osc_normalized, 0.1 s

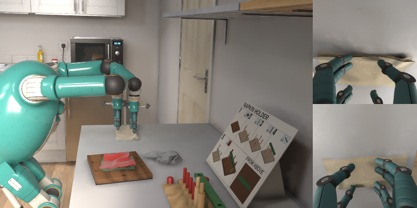R 447 -11 40, 1 0 -100, 6 100 0, 46, tips 0 -32 145, 12 31 147, -12 31 147. L 530 -21 26, 0 1 -100, -5 -100 -1, 59, tips 0 39 146, 12 -37 147, -12 -37 147. Base. Camera 305 -1797 559, 19 96 -22, 98 -18 3

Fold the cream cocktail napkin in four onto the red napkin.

[0.000, 0.000, 0.000, 0.000, 0.000, 0.000, 0.26, 0.000, 0.000, 0.000, 0.000, 0.000, 0.000, 0.000, 0.000, 0.000, 0.000, 0.000, -0.009, 0.000, 0.000, 0.000, 0.07, 0.000, 0.000, 0.000, 0.000, 0.000, 0.000, 0.000, 0.000, 0.000, 0.000, 0.000, 0.000]
